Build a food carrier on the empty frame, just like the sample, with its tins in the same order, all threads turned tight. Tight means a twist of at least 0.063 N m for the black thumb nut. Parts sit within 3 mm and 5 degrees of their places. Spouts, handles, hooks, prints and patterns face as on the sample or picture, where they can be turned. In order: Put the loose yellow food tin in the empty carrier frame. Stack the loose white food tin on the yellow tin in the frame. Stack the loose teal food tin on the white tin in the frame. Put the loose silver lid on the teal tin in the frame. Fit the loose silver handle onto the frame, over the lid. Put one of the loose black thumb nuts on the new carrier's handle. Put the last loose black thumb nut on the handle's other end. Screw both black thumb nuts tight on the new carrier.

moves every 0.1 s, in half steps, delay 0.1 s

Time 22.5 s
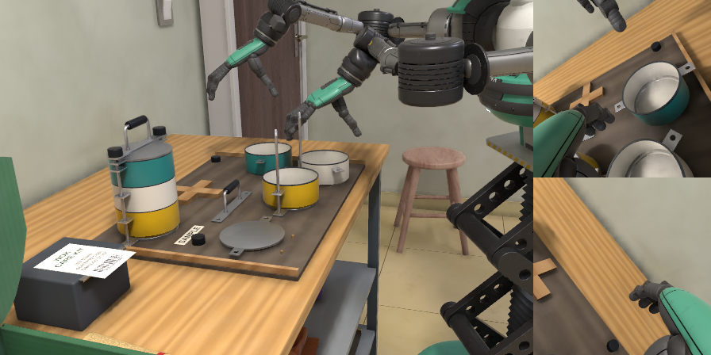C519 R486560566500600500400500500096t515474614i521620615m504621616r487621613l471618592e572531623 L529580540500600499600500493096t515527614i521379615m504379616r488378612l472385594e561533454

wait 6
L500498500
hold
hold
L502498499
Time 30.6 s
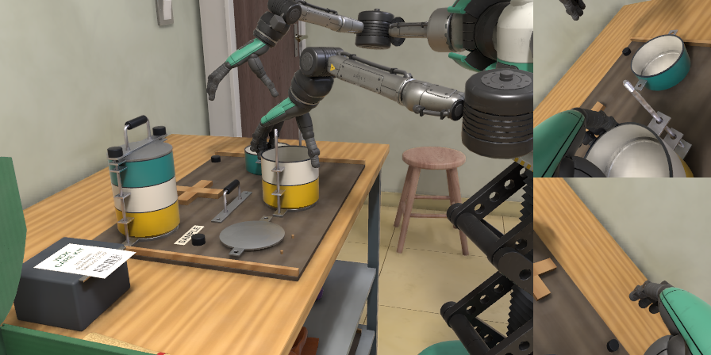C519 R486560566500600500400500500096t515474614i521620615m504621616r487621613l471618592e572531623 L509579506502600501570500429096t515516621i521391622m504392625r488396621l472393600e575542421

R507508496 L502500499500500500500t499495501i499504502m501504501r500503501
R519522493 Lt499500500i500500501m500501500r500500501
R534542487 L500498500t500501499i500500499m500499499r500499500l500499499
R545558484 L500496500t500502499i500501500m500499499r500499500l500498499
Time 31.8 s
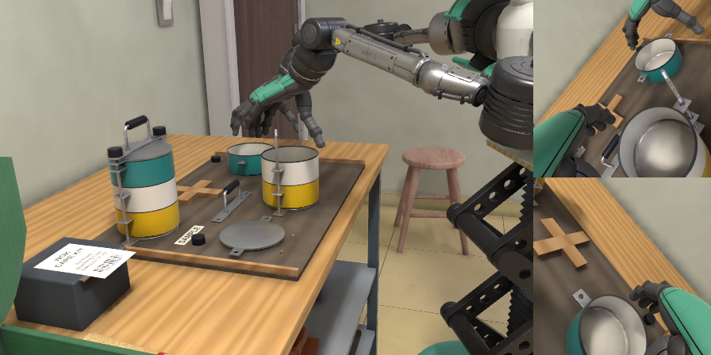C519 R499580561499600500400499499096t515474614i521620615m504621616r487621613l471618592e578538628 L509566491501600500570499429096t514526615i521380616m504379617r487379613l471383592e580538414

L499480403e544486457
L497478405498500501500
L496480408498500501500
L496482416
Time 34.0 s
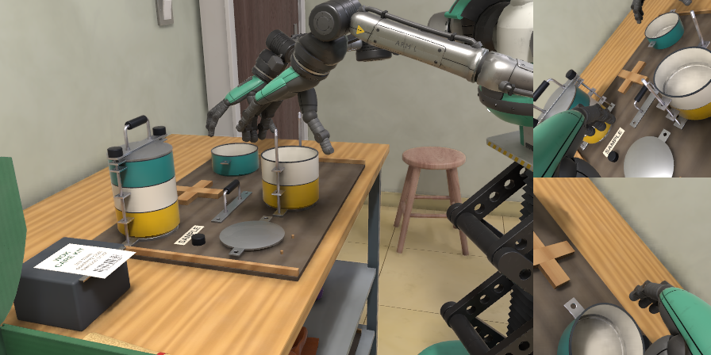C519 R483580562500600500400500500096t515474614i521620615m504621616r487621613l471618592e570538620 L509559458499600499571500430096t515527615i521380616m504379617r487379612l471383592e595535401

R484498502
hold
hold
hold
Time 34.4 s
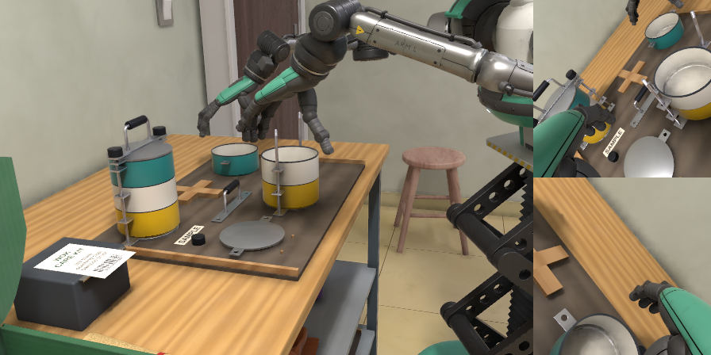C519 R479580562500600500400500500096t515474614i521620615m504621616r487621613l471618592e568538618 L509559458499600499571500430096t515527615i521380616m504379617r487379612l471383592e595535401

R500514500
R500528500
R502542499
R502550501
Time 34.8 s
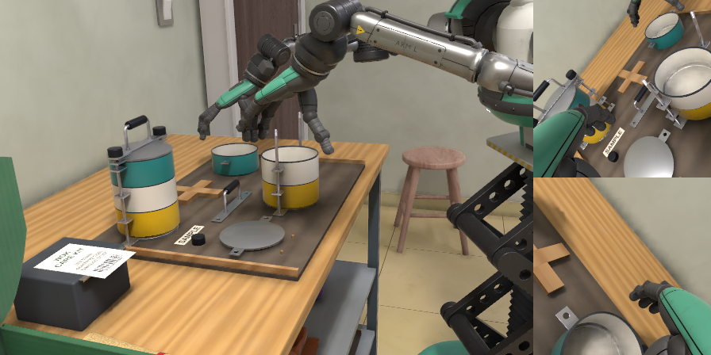C519 R479583562500600500400500500096t515474614i521620615m504621616r487621613l471618592e569539618 L509559458499600499571500430096t515527615i521380616m504379617r487379612l471383592e595535401

R501544502
R500530500
R500512500
hold
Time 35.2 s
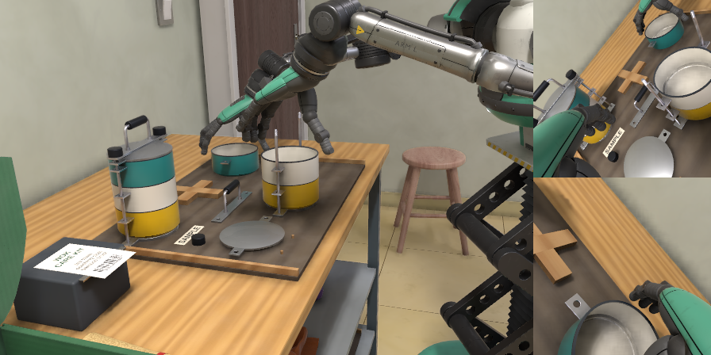C519 R479592562500600500400500500096t515473614i521620615m504621616r487621613l471618592e569543617 L509559458499600499571500430096t515527615i521380616m504379617r487379612l471383592e595535401

hold
R500500500
Rt500502502i500497502m500497502r500497502l500497503
Rt500505503i500495504m500495504r500494504l500495504
Ri500495504l500495504
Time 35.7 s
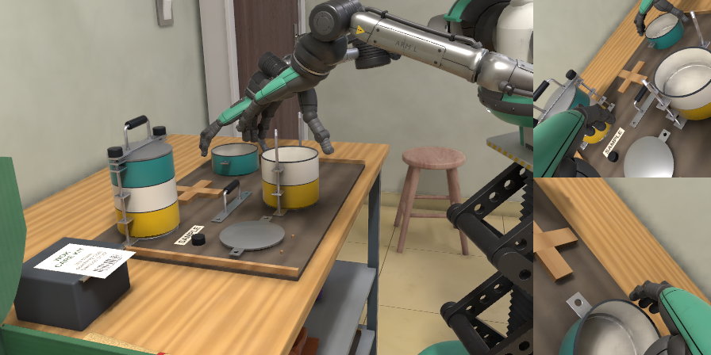C519 R479592562500600500400500500096t515474615i521620615m504621616r487621613l471617592e569543617 L509559458499600499571500430096t515527615i521380616m504379617r487379612l471383592e595535401

Ri500494504m500495504r500495503l500495504
Ri500493504m500494503r500495503l500494504
Rt500501501i500493504m500494503r500495503l500495504
Rt500502501i500496502m500494503r500495503l500495504
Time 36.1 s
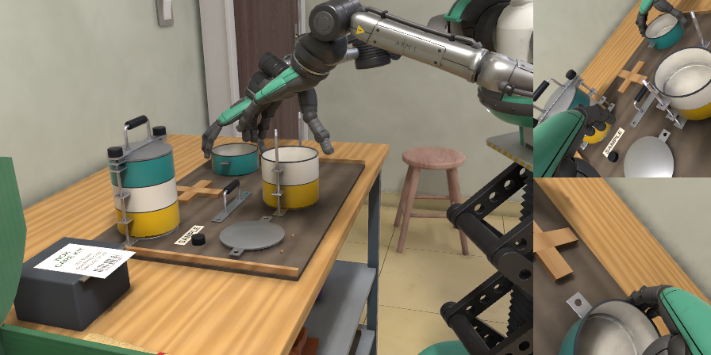C519 R479592562500600500400500500096t515479618i521613620m504614621r487614618l471610598e569543617 L509559458499600499571500430096t515527615i521380616m504379617r487379612l471383592e595535401

Rt500503502i500500499m500495503r500495503l501495503
Rt500499500i500501499m500495502r500495502l501495503
Rt500498499m500495501r500495501
Rm500495501r500495500
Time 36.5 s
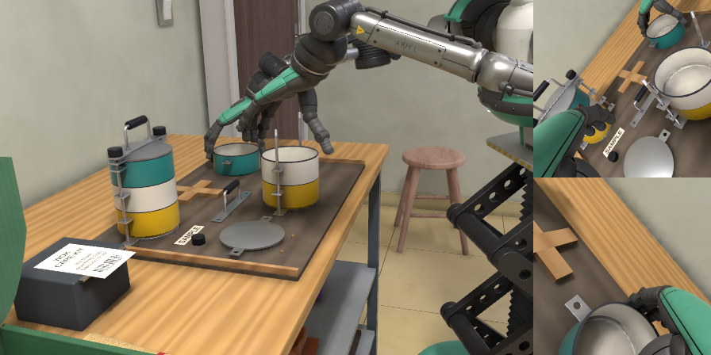C519 R479592562500600500400500500096t515480619i521610621m504607625r487608621l472603603e569543617 L509559458499600499571500430096t515527615i521380616m504379617r487379612l471383592e595535401

Rm500495500r500495500
Rt500504501i500499500m500499500r500498500l500499501
Rt500510503i500496501m500499500
Rt500515505i500494502m500497501
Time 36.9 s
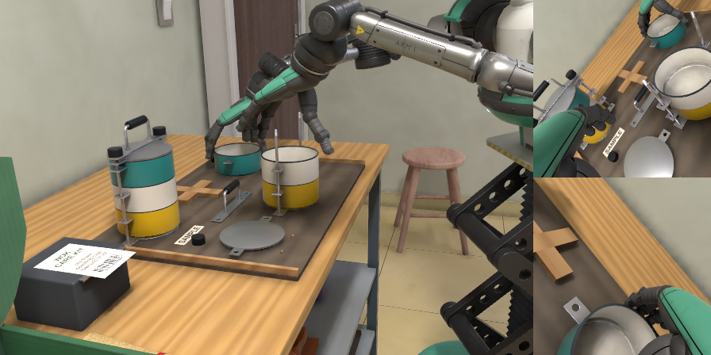C519 R479592562500600500400500500096t515478618i521611621m504603625r487602621l472602603e569543617 L509559458499600499571500430096t515527615i521380616m504379617r487379612l471383592e595535401

Ri500494502m500494501
R500496500m501490501r500497501
R500484500t499508502r500496501
R501466498t498508502
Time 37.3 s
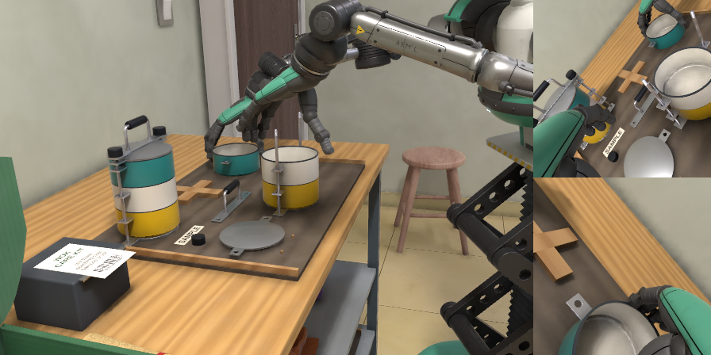C519 R479592562500600500400500500096t516485621i521608622m504607625r487603621l472600604e569543617 L509559458499600499571500430096t515527615i521380616m504379617r487379612l471383592e595535401

R505436495r501496501e499474504
R507410488t496507501e494466500
R514400475501502502500e490464494
R521402463e487466489
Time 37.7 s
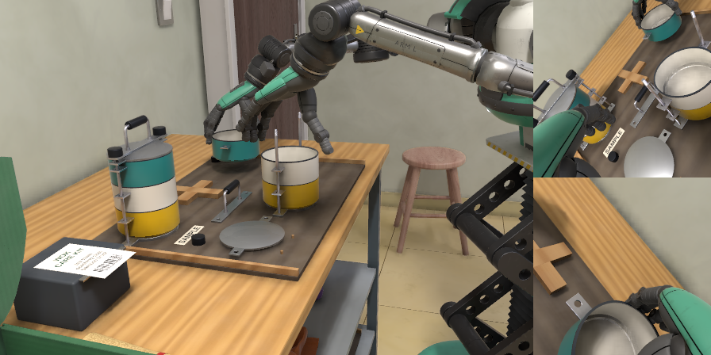C519 R480580561500600500400500500096t516485621i521608622m504607625r487603622l472600604e569538618 L509559458499600499571500430096t515527615i521380616m504379617r487379612l471383592e595535401

R527410447500502500500e483468482 L500500500
R532420435499504498500e478470473
R540434425499504498500e477474467
R544444418500504500500e475476459
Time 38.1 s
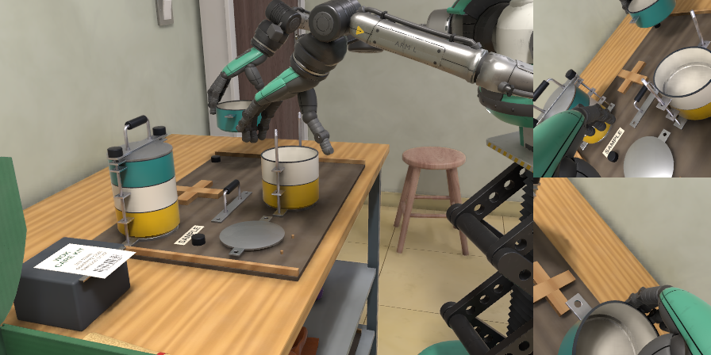C519 R486562551500600500400500502096t516485621i522608622m504607625r488603622l472600604e565531614 L509559458499600499571500430096t515527615i521380616m504379617r487379612l471383592e594535401

R546454415500504500500e473478453
R547458413500506500500t496506501i499494502e474478449
R546462411e474478443
R546460411500504500500e475478436
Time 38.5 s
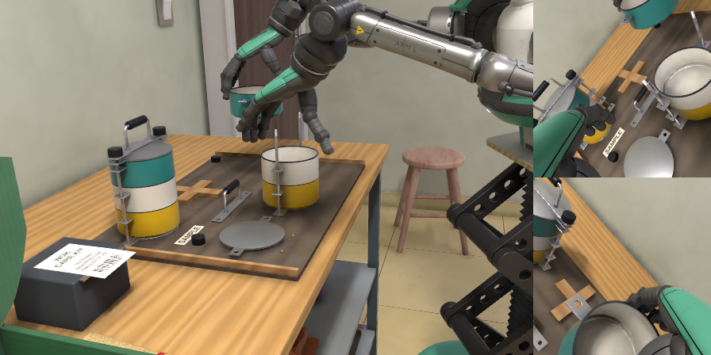C519 R495551533499600500400499506096t515485621i522608622m504607625r488603622l472600604e560527605 L509559458499600499571500430096t516527615i521380616m504379617r487379612l471383592e594535401

R547464413500504500500e478476435
R544476418499504498500e483478436
R538498428500504500500
R533526439500504500500t498506502m500489502
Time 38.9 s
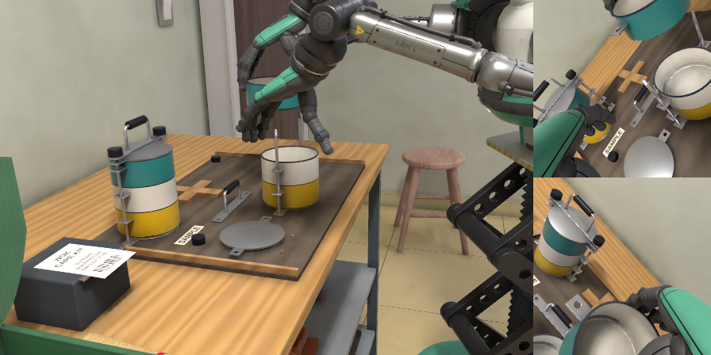C519 R505544515499600500400499509096t514485621i521608622m504606625r488603622l472600604e555522591 L509559458499600499571500430096t515527615i521380616m504379617r487379612l471383592e595535401

R523546461
R511554478
R504548491
R501536498
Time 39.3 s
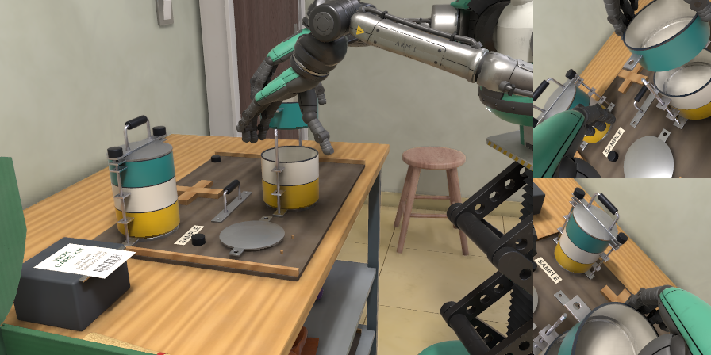C519 R510553505499600500401499511096t514483620i521607623m504605626r488602622l472600604e554525584 L509559458499600499571500430096t516527615i521380616m504379617r487379612l471383592e595535401

R501516502
Rt499508501m501490501
hold
R502498499
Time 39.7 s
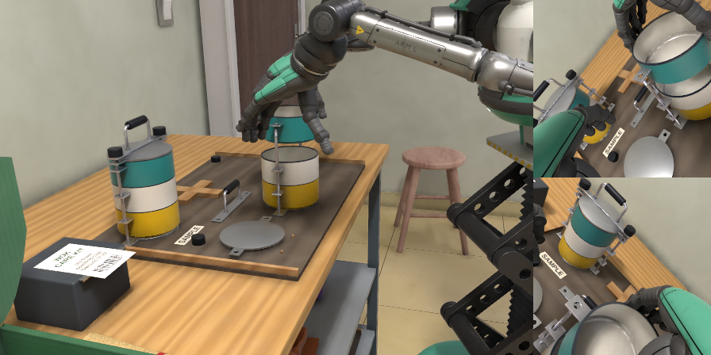C519 R510558505499600500401499511096t515483621i521607623m504606626r488602622l472600604e554528585 L509559458499600499571500430096t515527615i521380616m504379617r487379612l471383592e595535401

R500500500
R498502501
R496506501501498498500
R498510501
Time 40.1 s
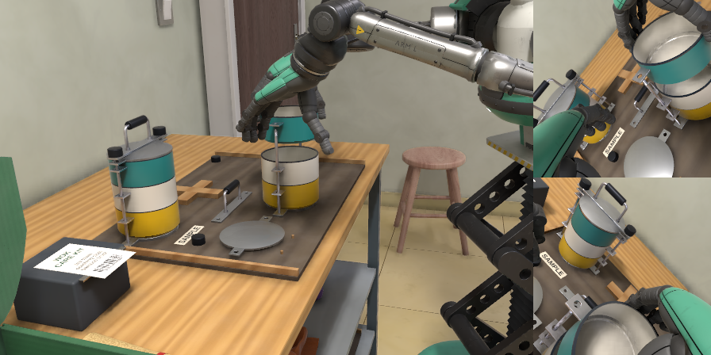C519 R510558505499600500401499511096t516484620i521607623m504606626r488602622l472600604e554528585 L509559458499600499571500430096t515527615i521380616m504379617r487379612l471383592e595535401

R500512500
R500512500
R500512500
hold
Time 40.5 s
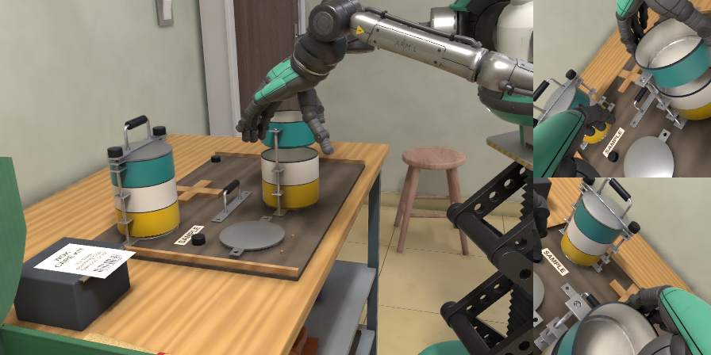C519 R509561505500600501401500510096t516484620i521607623m504606626r488602622l472600604e554529585 L509559458499600499571500430096t515527615i521380616m504379617r487379612l471383592e595535401

hold
hold
R500508500t496507502
R501516502501500502500
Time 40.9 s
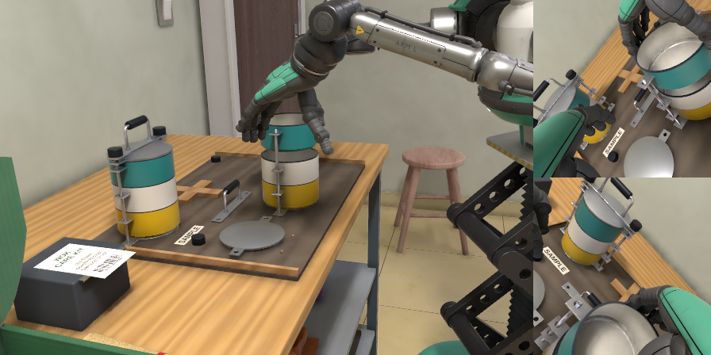C519 R509562505500600500401500510096t516484620i521607623m504606626r488602622l472600604e554529585 L509559458499600499571500430096t515527615i521380616m504379617r487379612l471383592e595535401

R501522502e499502504
R500520500501500502500
R502516499
R502510499
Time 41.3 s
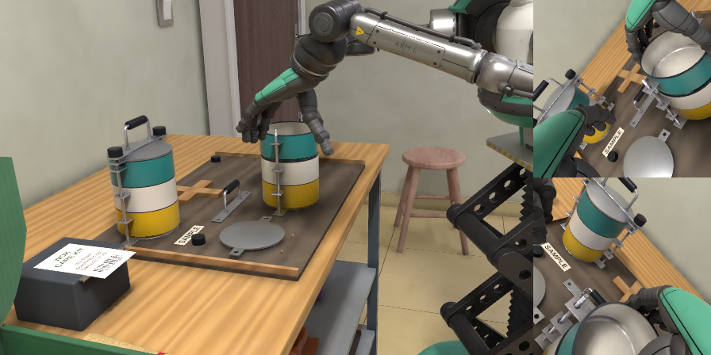C519 R509567505499600501401499510096t515483621i521607623m504606626r488602622l472600604e553531586 L508559458499600499571500430096t515527615i521380616m504379617r487379612l471383592e594535401

hold
R501502502
Rt499508501
hold
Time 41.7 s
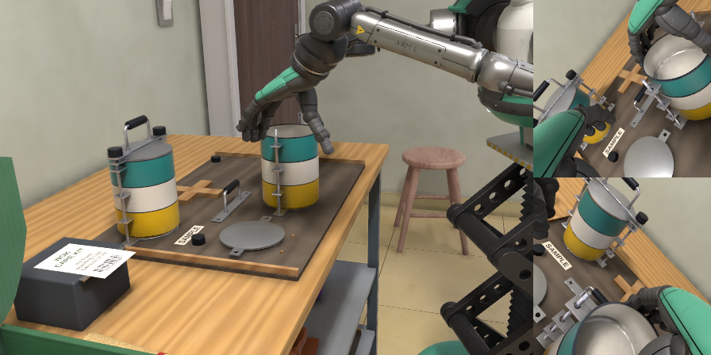C519 R509568505499600501401499510096t514483621i521607623m504606626r488602622l472600604e554531586 L509559458499600499571500430096t515527615i521380616m504379617r487379612l471383592e594535401

Rt499505501i500497501m500492501r501497501 L498502501
Rt499501500i500499500m500497500r500499500 L491510505
R500498500t499499500i500501500m500501500r500501500 L482522509
Rt499498499i500501499m500502499r500502500 L465540518500496500500e479506516
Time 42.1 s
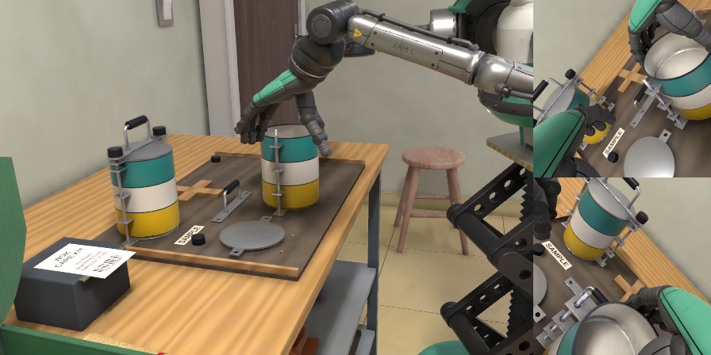C519 R509568505499600501401499510096t516483620i522607622m504606626r488602622l472600604e554531586 L507561458499600499571500430096t516527615i521380616m504379617r487379612l471383592e594535402

R500494500t499498499i500502499m500502499r500502500l500502499 L450558524501494502500
R500482500t499498498i500502498m500502498r500503500l500503498 L445572527501494502500
R499466502500498500500t500496498i500507496m500507496r500507497l500506496 L447582527501494502500
R493444514500494500500t503492496i500510494m500512493r500512493l500512492 L460584519501494502500
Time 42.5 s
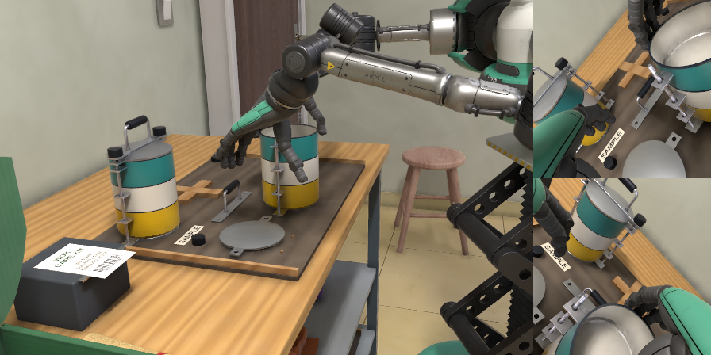C519 R509565506499600501401499510096t514480618i522610621m504609624r487606622l473601604e554531586 L497574463499600499574500432096t515527615i521380616m504379617r487379612l471383592e588539407

R487432535500490500500m500510493 L474584511501494502500
R473450563500480500500t499496497r500510494 L487566506
R461480587500472500500t498500499m500502498l499505496 L495542503501496502500
R454498599500468500500l499505496e533508591 L499520502
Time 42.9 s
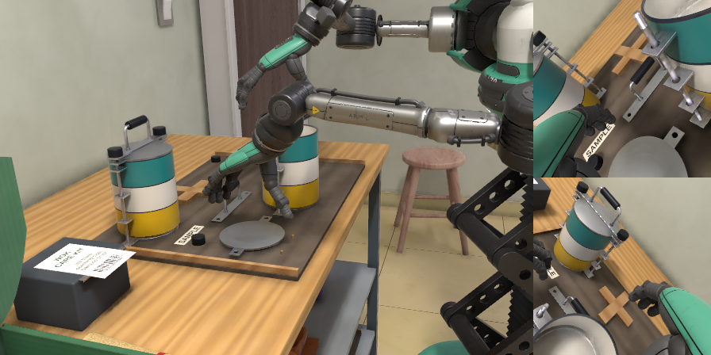C519 R505555515499600501400499499096t516473615i522619615m504620617r487619614l472613596e555527592 L492589465499600499576501435096t515527615i521380616m504379617r487379612l471383592e584545411

R455502601500468500500e537508585
R456502599500468500500e539510575
R456502597498468501500e537512562
R457502594498470501500e534510551 L502498499
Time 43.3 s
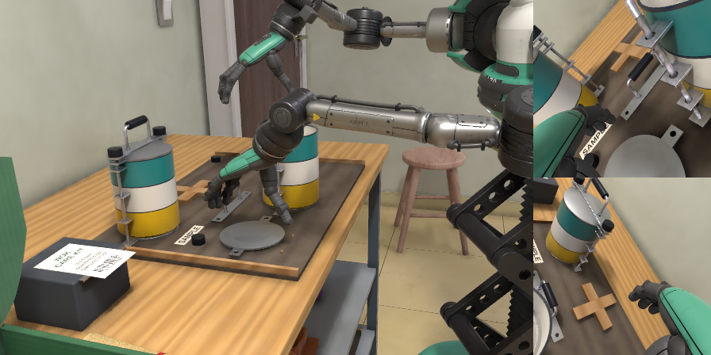C519 R495555536500600501403500475096t515474615i522619615m504620616r487621613l472616593e562529610 L491591465498600500576501436096t515527615i521380616m504379617r487379612l471383592e584546411

R460506589500472500500
R473516561500482500500
R487524528500490500500
R496518507
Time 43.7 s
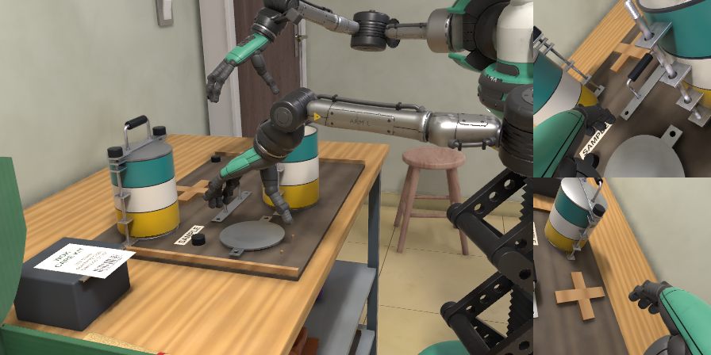C519 R488558551500600500409500459096t515474615i522619615m504620616r487621613l472616593e568531618 L492591466498600499576501436096t515527615i521380616m504379617r487379612l471383592e585546411

hold
hold
hold
L500510500
L500522500
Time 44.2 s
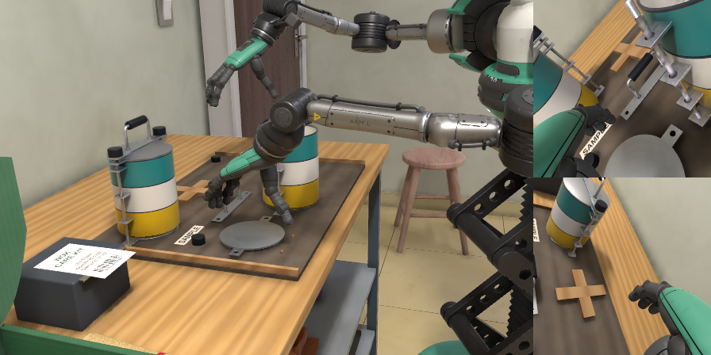C519 R488559551500600500409500458096t515474615i522619615m504620616r487621613l472616593e569532619 L492591465498600499576501436096t515527615i521380616m504379617r487379612l471383592e585546411

L500536500
L500542500499500498500
L502538499
L500524500e500502500
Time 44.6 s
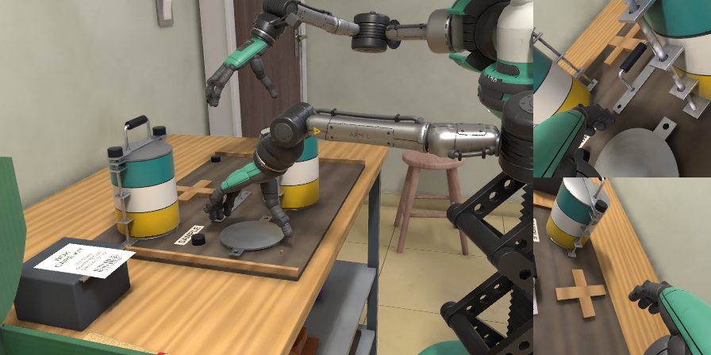C519 R488559551500600501409500458096t515474615i522619615m504620616r487621613l472616593e569532619 L491598465499600499576500436096t515527615i521380616m504379617r487379612l471383592e585549412

hold
hold
L500498500
hold
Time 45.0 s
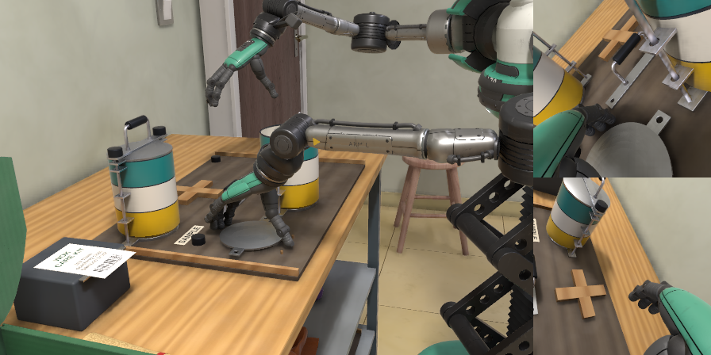C519 R488559551500600501409500458096t515474615i522619615m504620616r487621613l472616593e569532619 L491601465499600499576500436096t515527615i521380616m504379617r487379612l471383592e584549412

Lt492499501i501503502m500503503
Lt493492504i501508503m500507502
Lt493487506i501508503m500508502
Lt493489504i500508503m500503503
L502500499t494488504i500508503m500503503
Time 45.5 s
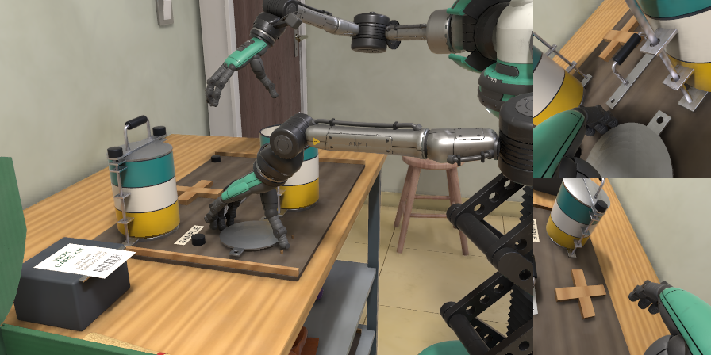C519 R488559551500600501409500458096t515474615i522619615m504620616r487621613l472616593e569532619 L491601465499600499576500436096t508520618i522387618m504385618r487379612l471383592e584549413

Lt494489502i500508502m500506502
Lt495490502i500508503m500508502
Lt493491500i500508502
Lt493493500
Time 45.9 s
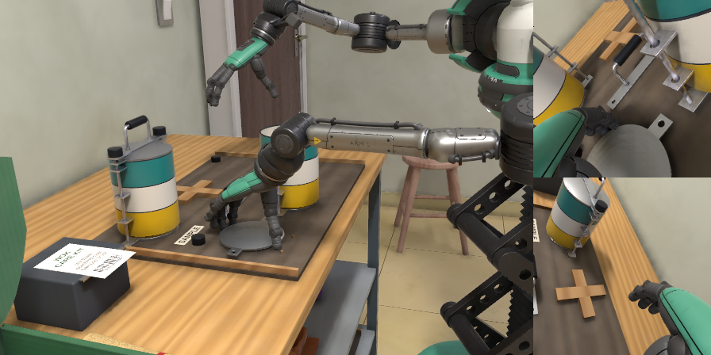C519 R488559551500600501409500458096t515474615i522619615m504620616r487621613l472616593e569532619 L491601465499600500576501436096t500513620i523391620m504387620r487379612l471383592e585549412

Lt495494500
Lt500495501i499506501m500505501
Lt504495502m500504501
hold
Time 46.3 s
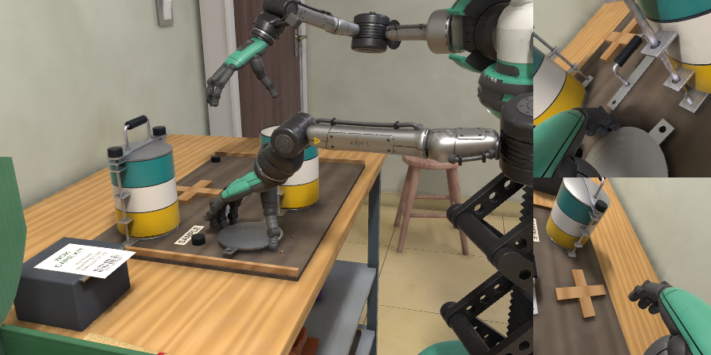C519 R488559551500600501409500458096t515474615i522619615m504620616r487621613l472616593e569532619 L491600465498600500576501436096t493513617i523393620m504388621r487379612l471383592e585549412

L502500499499500498500
L502486499
L502464499
L500430500m500503501
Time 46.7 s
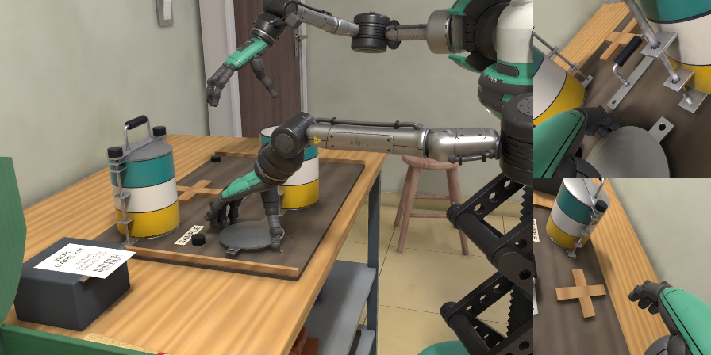C519 R488559551500600501409500458096t515474615i522619615m504620616r487621613l472616593e569533619 L492600465499600500576501436096t496514618i523393620m504390621r487379612l471383592e585549412

L500404500500498500500i499506502m500504501
L500388500m500505501
L502384499500498500500t500493502i499507502e491456498
L503384503500498500500e490452501
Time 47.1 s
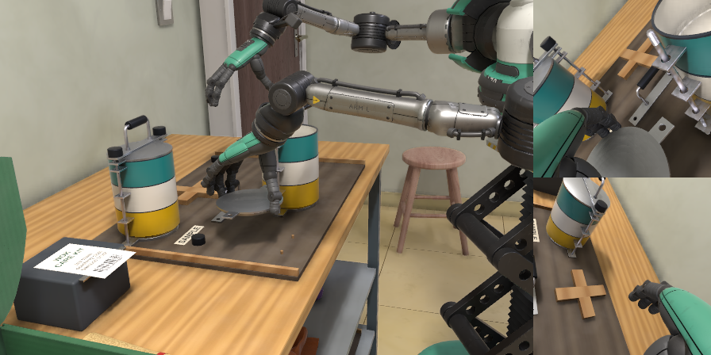C519 R488559551500600501409500458096t515474615i522619615m504620616r487621613l472616593e569532619 L492581465499600500577501436096t496514618i523394621m504391622r487379612l471383592e584543411

L505390511500498500500m500505500e489456505
L517408539500498500500
L531428568
L541456590500498500500
